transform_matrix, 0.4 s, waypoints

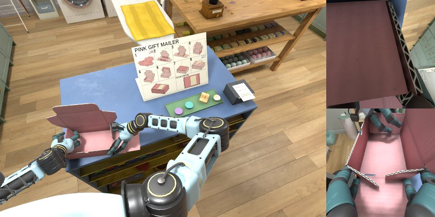R 424 -86 829, 7 76 -65, 100 -9 1, 112, tips 18 -67 131, 19 84 120, -19 61 133, -19 -58 134. L 487 107 844, 76 -2 -64, 14 98 13, 21, tips 18 18 132, 19 -19 131, -19 -26 132, -19 29 131. Base. Camera 26 -212 1627, 53 -17 -83, -27 -96 2
right matrix: 0.051 0.996 0.071 0.424 0.649 -0.087 0.756 -0.086 0.759 0.008 -0.651 0.829; gripper: 0.112; thumb: 0.018 -0.067 0.131; index: 0.019 0.084 0.120; middle: -0.019 0.061 0.133; ring: -0.019 -0.058 0.134
left matrix: -0.630 0.138 0.764 0.487 0.187 0.982 -0.023 0.107 -0.754 0.128 -0.645 0.844; gripper: 0.021; thumb: 0.018 0.018 0.132; index: 0.019 -0.019 0.131; middle: -0.019 -0.026 0.132; ring: -0.019 0.029 0.131
base: 0.000 0.000 0.000

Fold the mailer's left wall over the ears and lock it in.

right matrix: 0.045 0.997 0.056 0.423 0.654 -0.072 0.753 -0.086 0.756 0.003 -0.655 0.822; thumb: 0.018 -0.065 0.132; index: 0.019 0.080 0.122; middle: -0.019 0.063 0.132; ring: -0.019 -0.064 0.132
left matrix: -0.622 0.150 0.768 0.493 0.197 0.980 -0.032 0.108 -0.758 0.131 -0.639 0.840; gripper: 0.023; thumb: 0.019 0.019 0.128; ring: -0.019 0.029 0.132
